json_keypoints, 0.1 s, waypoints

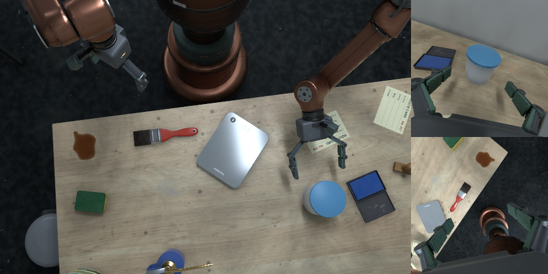R 516 112 298, 9 1 -100, 7 -100 0, 138. L 364 729 83, 57 67 -48, 76 -65 0, 138. Camera 643 500 1159, -14 -12 -98, -60 80 -1
{"right": {"points": [505.8, 111.2, 417.8, 510.6, 191.0, 298.4, 522.0, 33.4, 298.1]}, "left": {"points": [295.0, 649.1, 139.9, 423.8, 677.8, 83.1, 303.7, 780.5, 82.4]}}

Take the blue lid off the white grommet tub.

{"right": {"points": [506.4, 111.9, 417.9, 511.3, 191.1, 298.2, 521.1, 33.4, 298.5]}, "left": {"points": [304.3, 660.5, 132.8, 432.9, 688.3, 75.1, 313.4, 791.6, 74.9]}}
